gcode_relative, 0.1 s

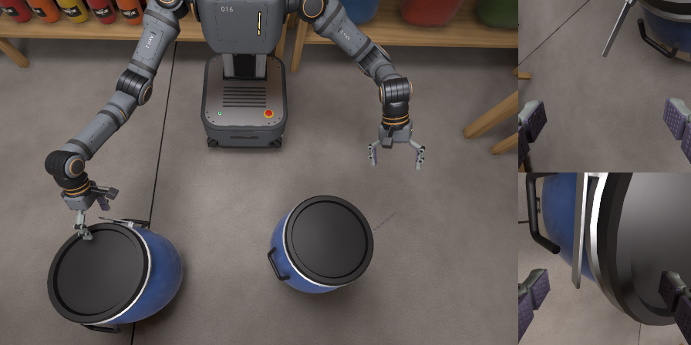R 717 -436 489, 46 0 -89, 89 -4 46, 100. L 570 465 602, 57 27 -77, -32 -79 -52, 106. Camera 891 33 1334, -38 3 -93, 1 100 3

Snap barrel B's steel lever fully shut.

T1 G91 G1 X0.1 Y-0.8 Z-0.2 A-0.1 B-0.1 C0.2 S100.4
